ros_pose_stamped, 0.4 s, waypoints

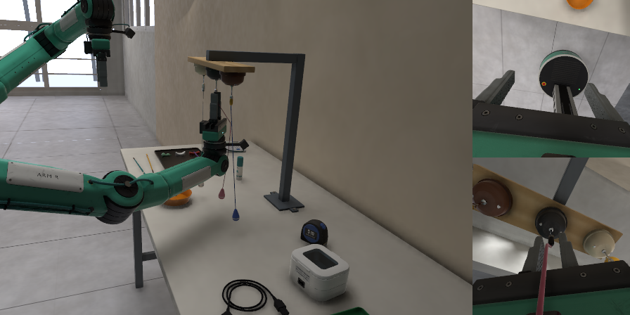R 750 30 378, -1 1 100, 57 82 0, 24. L 448 225 399, 0 0 -100, 0 -100 0, 110. Camera 386 -972 548, 38 87 -32, 92 -38 5
right_pose: {position: {x: 0.7498, y: 0.0303, z: 0.3780}, orientation: {x: -0.001, y: -0.007, z: -0.298, w: 0.955}}
right_gripper: {position: 0.0235}
left_pose: {position: {x: 0.4481, y: 0.2253, z: 0.3995}, orientation: {x: 1.000, y: 0.001, z: -0.001, w: 0.002}}
left_gripper: {position: 0.1100}

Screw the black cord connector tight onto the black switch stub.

right_pose: {position: {x: 0.7502, y: 0.0305, z: 0.3787}, orientation: {x: -0.001, y: -0.007, z: -0.298, w: 0.955}}
right_gripper: {position: 0.0000}
left_pose: {position: {x: 0.4481, y: 0.2250, z: 0.3995}, orientation: {x: 1.000, y: 0.001, z: 0.000, w: 0.001}}
